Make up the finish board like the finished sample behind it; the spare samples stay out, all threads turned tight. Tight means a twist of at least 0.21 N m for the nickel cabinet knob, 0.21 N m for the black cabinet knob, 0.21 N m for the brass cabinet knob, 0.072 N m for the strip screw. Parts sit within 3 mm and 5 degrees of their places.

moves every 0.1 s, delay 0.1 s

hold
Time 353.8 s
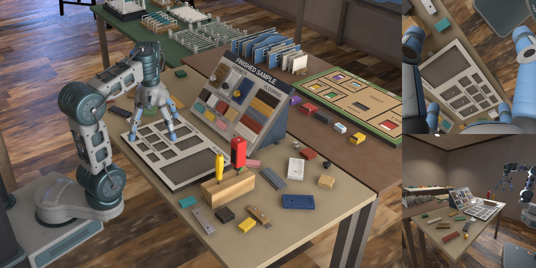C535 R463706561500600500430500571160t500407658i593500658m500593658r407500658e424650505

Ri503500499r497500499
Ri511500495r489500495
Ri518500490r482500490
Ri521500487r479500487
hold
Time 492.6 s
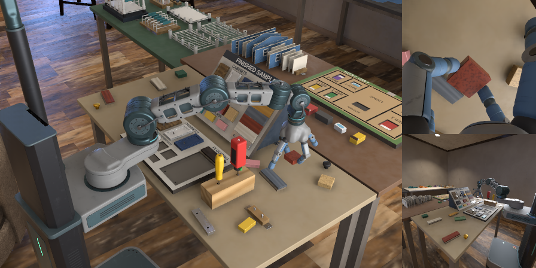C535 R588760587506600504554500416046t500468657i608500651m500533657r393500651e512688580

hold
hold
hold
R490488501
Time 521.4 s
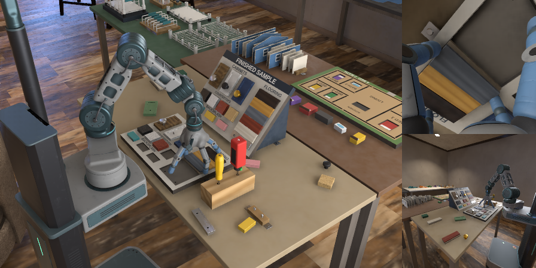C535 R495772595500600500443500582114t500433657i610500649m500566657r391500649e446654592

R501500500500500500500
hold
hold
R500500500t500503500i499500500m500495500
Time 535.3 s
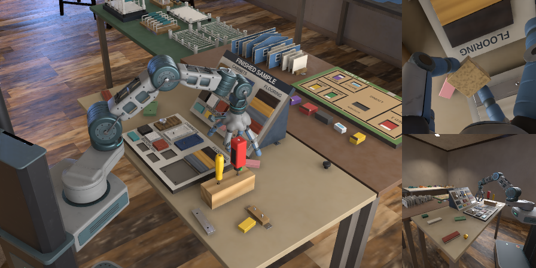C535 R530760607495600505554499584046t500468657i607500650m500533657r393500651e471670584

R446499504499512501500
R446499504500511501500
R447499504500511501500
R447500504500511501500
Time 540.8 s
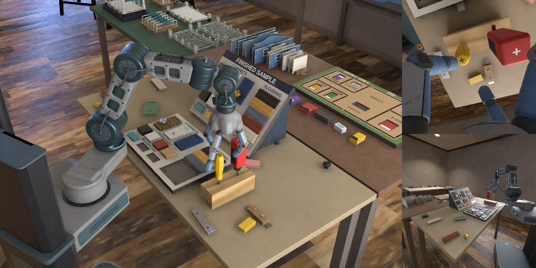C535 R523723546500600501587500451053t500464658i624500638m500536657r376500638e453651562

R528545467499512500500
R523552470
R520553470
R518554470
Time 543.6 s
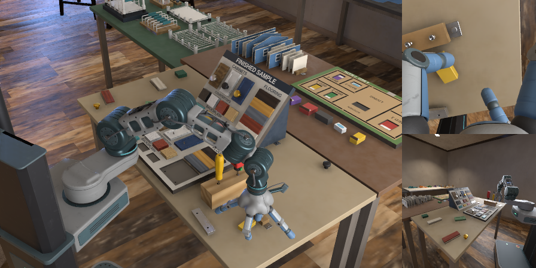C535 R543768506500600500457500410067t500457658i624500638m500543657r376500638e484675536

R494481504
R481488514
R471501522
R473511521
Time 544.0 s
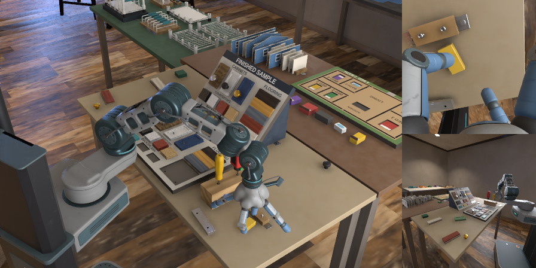C535 R537764510500600500457500410067t500457658i624500638m500543657r376500638e480671539

R482514514
R492510506
R497503503
R499500501
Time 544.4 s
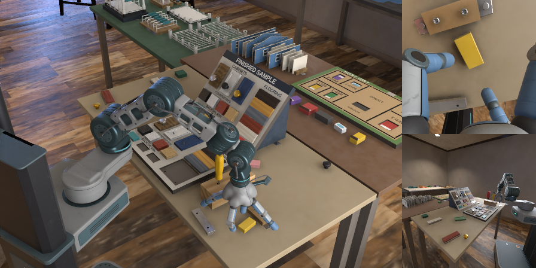C535 R531768515500600500457500410067t500457658i624500638m500543657r376500638e474669543

R500500500
R501502500
R501509500
R500517500
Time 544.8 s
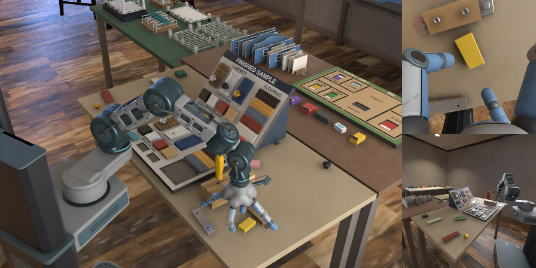C535 R531769515500600500457500410067t500457658i624500638m500543657r376500638e474669543

R500520500
R501517499
R505509495
R510503489
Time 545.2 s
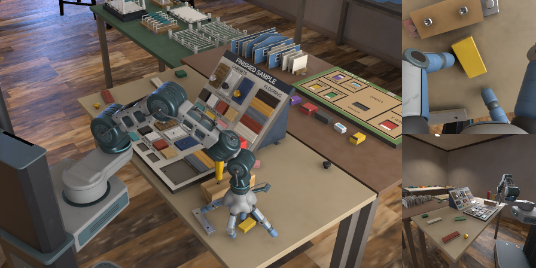C535 R531776515500600500457500410067t500457658i624500638m500543657r376500638e476672542

R513500486e507510493
R514500486e508509492
R514500486e511508490
R512499487e508507492
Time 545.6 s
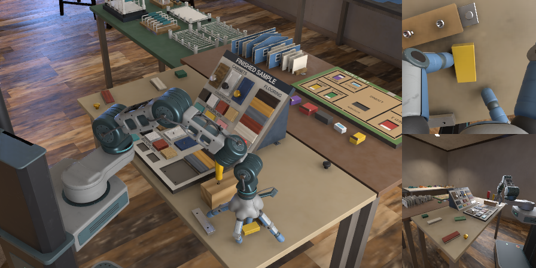C535 R537776509500600500457500410067t500457658i624500638m500543657r376500638e480676539

R507496492e503502496
R501493499500501499500
R500487501500508499500
R502482502499517499500
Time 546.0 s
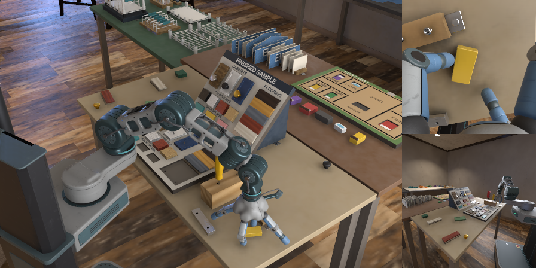C535 R539774507500600500455500411067t500457658i624500638m500543657r376500638e482677537

R504485503499529499500
R506492505499538499500
R509497505499542499500
R510498506499539499500
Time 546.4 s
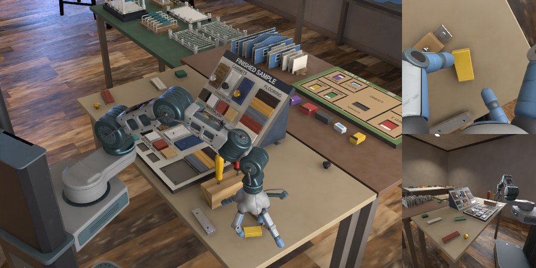C535 R541769508501600498420500440067t500457658i624500638m500543657r376500638e481674539

R506499504499525500500
hold
R500500500500501500500
hold
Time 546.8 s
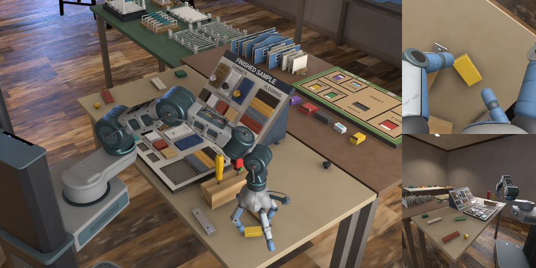C535 R543768509501600497406500467067t500457658i624500638m500543657r376500638e483675540

R500501501500501500500
R499504503501508500500
R499509504502515500500
R499512503503516500500
R499513501502512500500
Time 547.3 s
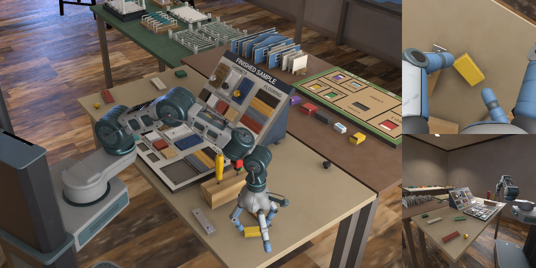C535 R543770510501600498403500477067t500457658i624500638m500543657r376500638e483676540

R499512501501507500500
R499509501
R500504500
hold
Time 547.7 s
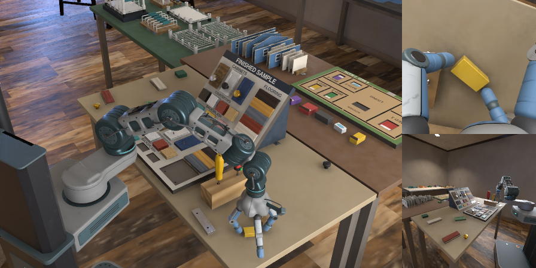C535 R543775511500600500401500490067t500457658i624500638m500543657r376500638e484678539

R500500500
hold
Rt500507500m500494500
Rt500502500m500498500
Rt500504499i498500502m500494499r503500503
Rt500506500i500500499m500495500r500500501
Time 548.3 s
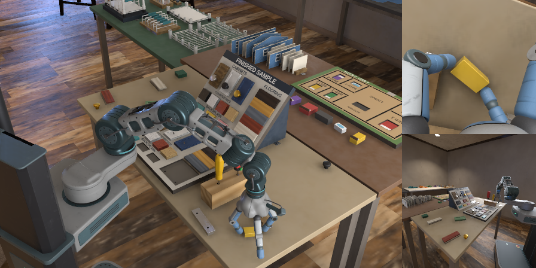C535 R543776511500600500401500489060t500461658i624500638m500540657r376500638e484678538

Rt500505500m500496500
Rt500501500m500496500r499500499
Rt500501499i499500500m500496499r501500501
Rt500503498i497500503m500494498r503500503
R500499500t500505499i494500505r505500505
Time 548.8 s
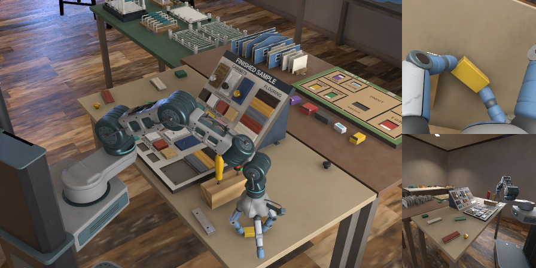C535 R543776511500600500401500489055t500463658i624500638m500537657r376500638e484678538

R500494500i493500506r505500505
R500487500i493500505r505500504
R500473500i493500505m500494499e493491504
R500459500i494500504e492486504
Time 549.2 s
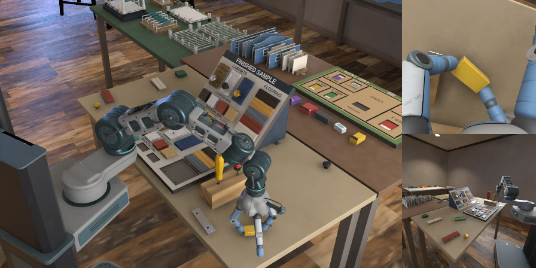C535 R543773511500600500401500489054t500464657i617500644m500537657r382500643e484677539

R500450500t500503499i495500504r503500503e490483505
R499447501r504500503e490482505
R496446504500497501500
R491448509500493501500m500494498r501500500
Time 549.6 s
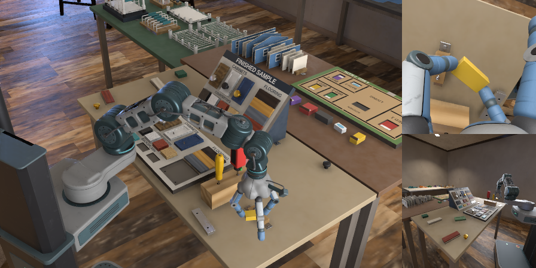C535 R543753511501600500401501489054t500464657i611500649m500537658r385500646e479670541

R485453516500490500500r501500500
R479458524500487500500i501500499r502500501
R473466530500485501500r504500502
R469475535500484501500
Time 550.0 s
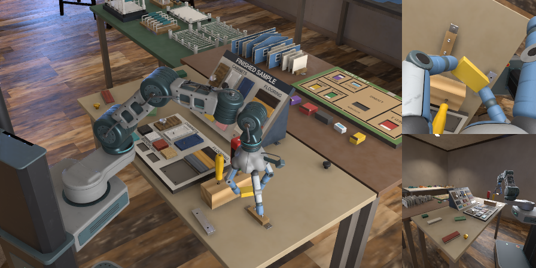C535 R537733518501600500403501475054t500463657i610500649m500537657r388500647e470660547

R466483537501483501500i499500501
R465487538501482501500
R466491537500482501500
R468495537500482501500i501500499
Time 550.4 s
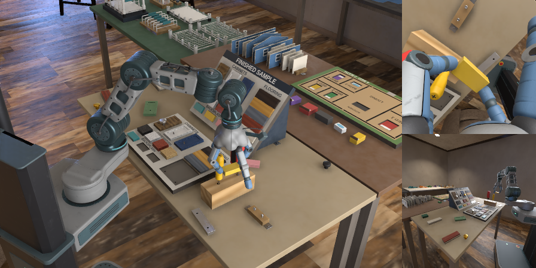C535 R523724533501600500412501452054t500463657i610500649m500537657r391500649e455652557

R469497536500481501500
R469499535500481500500
R470502534500482500500i499500500
R471504534500482501500
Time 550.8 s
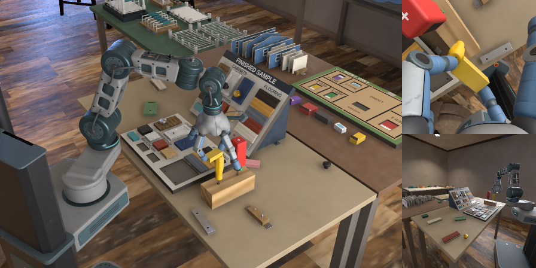C535 R509723548501600500429501430054t500463657i611500649m500537657r391500649e439648565

R472505533500482501500
R472506532500481501500
R471507531500481501500
R472509531500482500500
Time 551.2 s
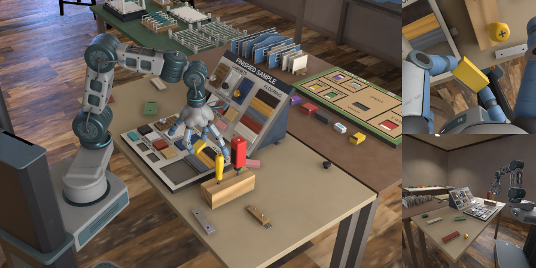C535 R496725563500600500451500413054t500463657i609500649m500537657r391500649e426645570

R471511530501482500500
R471512530501482500500
R472514529500482500500
R471516530500481501500
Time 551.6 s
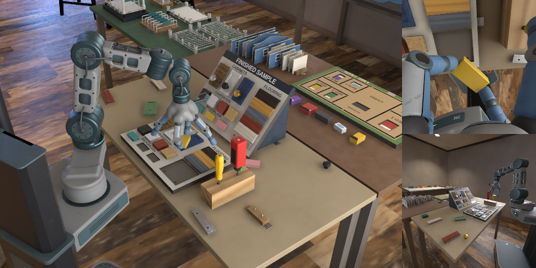C535 R484730576500600500476500403054t500463657i609500649m500537657r391500649e415644573

R470518530500481501500
R471519530500481500500
R471520530500482500500
R470522532501482500500
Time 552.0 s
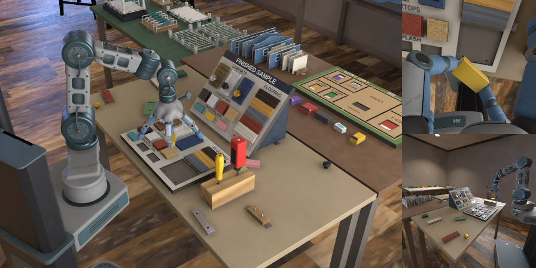C535 R471738588500600500504500400054t500463657i609500649m500537657r391500649e407644574

R470523534501482500500
R469524535500482500500e493506507
R469525535500483500500
R468525536501484500500
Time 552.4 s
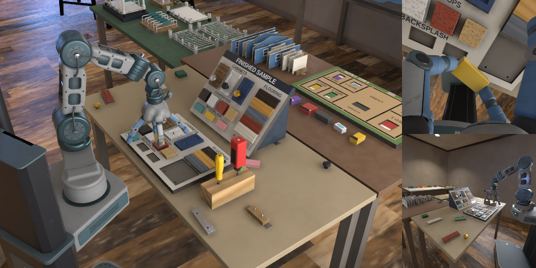C535 R459748603500600500531500405054t500463657i609500649m500537657r391500649e403645576

R470525536501485500500
R472526535500487500500
R475525530500490500500
R481523523501493500500
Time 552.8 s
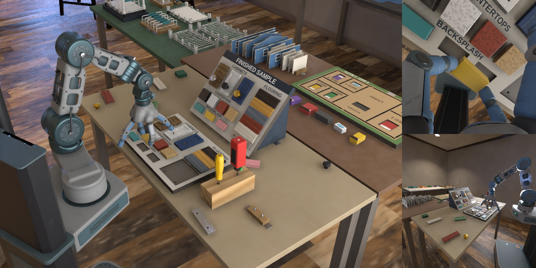C535 R445759618500600499551499414054t500463657i609500649m500537657r391500649e403648582

R490514512
hold
R500500500
hold
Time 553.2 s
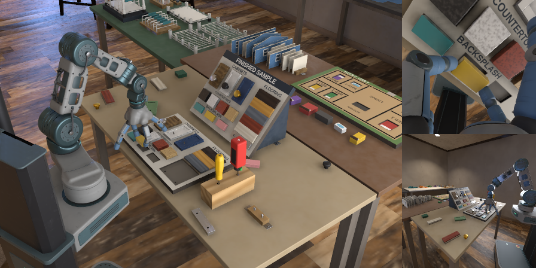C535 R440765624500600500556500417054t500463657i609500649m500537657r391500649e404650587

R500501499501500500500
R501507498504500500500
R501513497507500499500
R501513498506500499500
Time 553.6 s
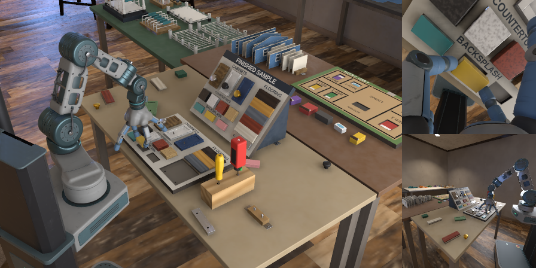C535 R440767624500600503556502417054t500463657i609500649m500537657r391500649e405650587

R500509499
R500504498501500500500
R500501496500500500500
R500502498496500501500
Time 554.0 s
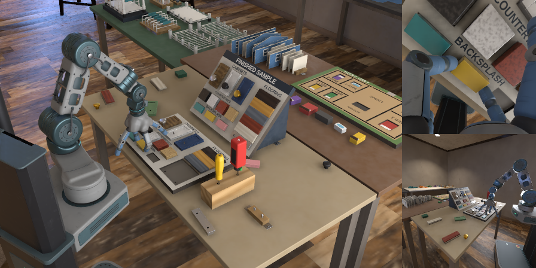C535 R440771623501600508556506418054t500463658i609500649m500536657r391500649e406650586

R500503501492500502500
R500502502493500502500
hold
R500501500
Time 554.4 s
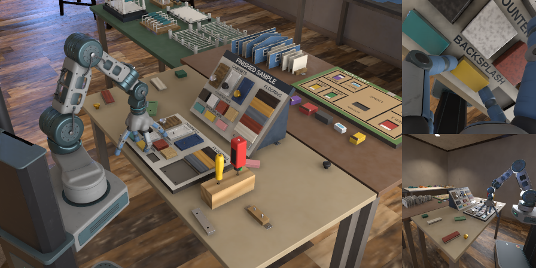C535 R440771623499600500556501417054t500463657i609500649m500536657r391500649e407652589

hold
Rt500503499m500496499
Rt500501500m500499500
Rt500499500m500501500
Rt500497500m500503500
hold
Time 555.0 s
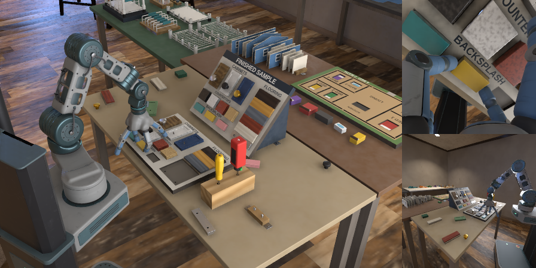C535 R440771623499600500556501417056t500463657i609500649m500537657r391500649e408652590

hold
Rm500502500
Rt500498500
R500499500m500502500
R500490500m500502501
R504480499i504500497r496500497
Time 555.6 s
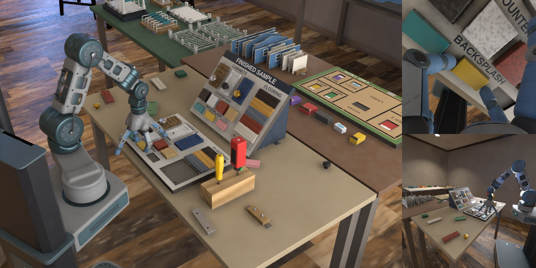C535 R440771623499600500556501417061t500460657i609500649m500539657r391500649e408652590

R520473498500501500500i509500494r492500495
R539473496500502500500i511500492r491500494
R554482494500503500500i510500493r493500495
R562492493500504500500i507500494r493500495
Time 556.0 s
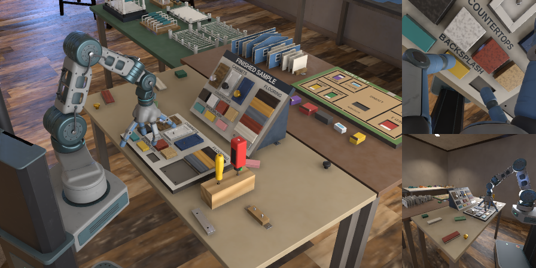C535 R451760622499600500555501416062t500459657i618500643m500541658r384500644e408649586

R564498493500504500500r494500495e540512507
R564500493500505500500i502500498r495500496
R563500490500505499500
R564500487500505499500
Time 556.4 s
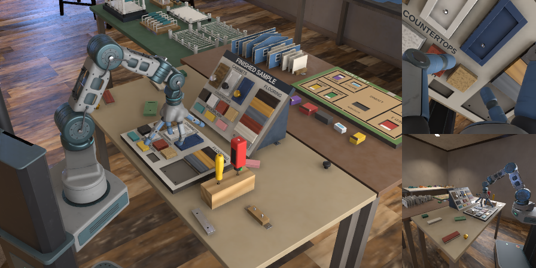C535 R478759619499600500549501413062t500459657i624500639m500541658r377500639e425653589

R562500482500505499500r499500499
R560500479500505499500
R559500475500505499500
R558500472500505499500
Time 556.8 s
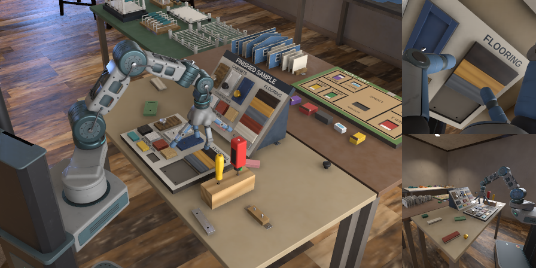C535 R505759611499600500543500410062t500459657i624500638m500541658r376500638e444659589

R557500470501505499500
R556501469501505499500e540519486
R555504468500504499500
R552509470500503499500
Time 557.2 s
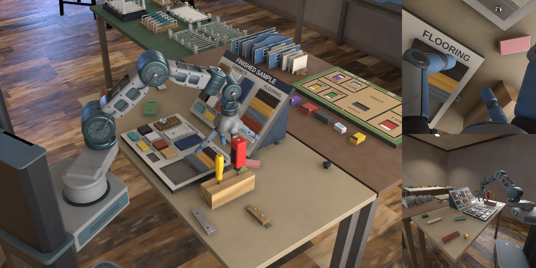C535 R529759598499600500536500407062t500459657i624500638m500541658r376500638e462666584

R538519478500503499500
R522525487
R508518496
hold
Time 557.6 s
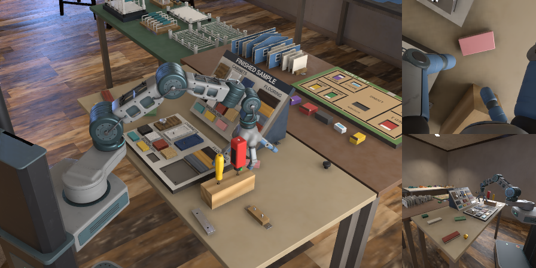C535 R543767590499600500533500406062t500459657i624500638m500541658r376500638e477675579

hold
hold
hold
hold
R500509500t500498500m500502500
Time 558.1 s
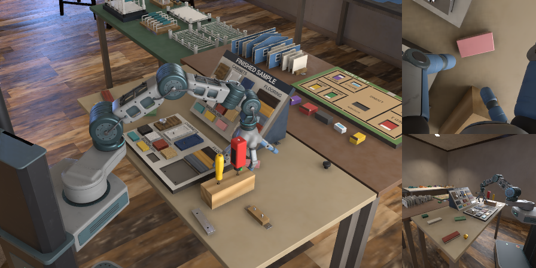C535 R544768590500600500533500406062t500459657i624500638m500541658r376500638e478675579

R500518501
R500520501
R501516500
R507509499m500501500
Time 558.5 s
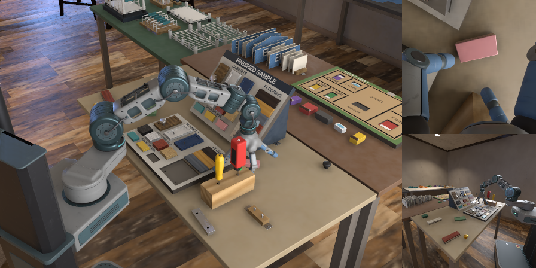C535 R544774590500600500533500406066t500458657i624500638m500542658r376500638e479678579

R514504499
R517500500
R518500500
R518500501
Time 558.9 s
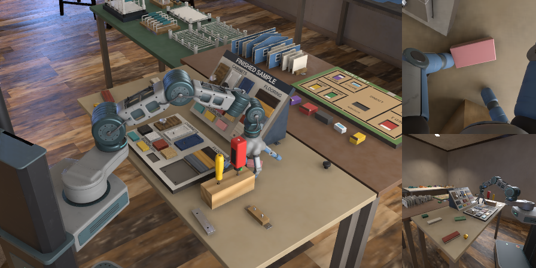C535 R548776590500600500533500406066t500457657i624500638m500543658r376500638e483682579

R518500500
R518500500
R517499500
R509497501
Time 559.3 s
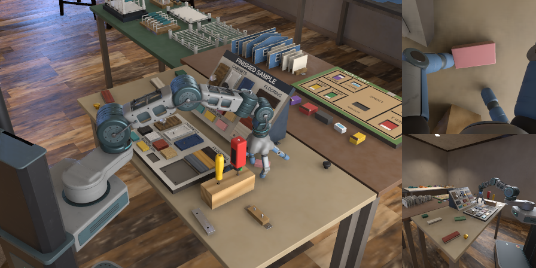C535 R556776590500600500533500406067t500457657i624500638m500543658r376500638e489686578

R502491501
R499478500
R501467501500499500500
R507465507500493500500
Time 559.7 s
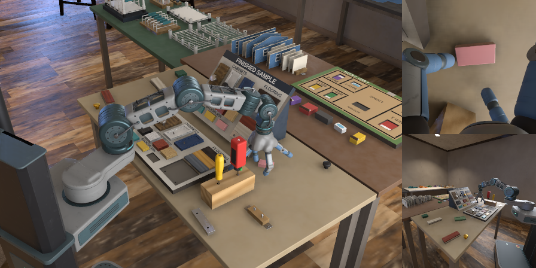C535 R558772590500600500533500406067t500457657i624500638m500543658r376500638e490686577

R512470513500485500500
R513479515501473500500e510507500
R512489513501461499500
R507501510501455499500
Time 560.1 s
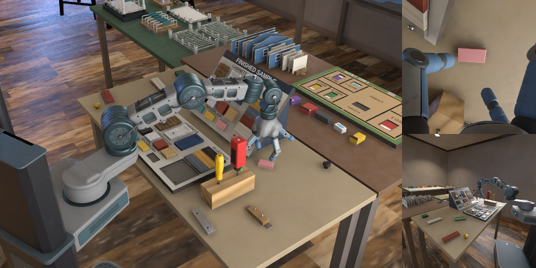C535 R562759595501600500554500416067t500457657i624500638m500543658r376500638e493684577

R504512507502457499500
R501524502501471499500
R500530500501486500500
R500521501
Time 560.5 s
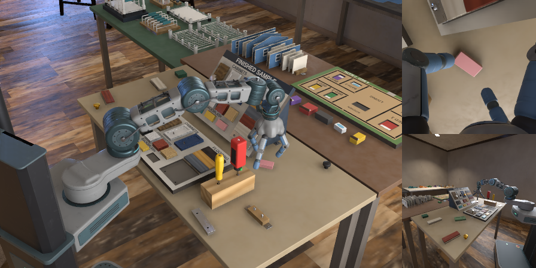C535 R565763598501600502591500458067t500457657i624500638m500543658r376500638e495687577

hold
R500499500500500499500
R499499500
hold
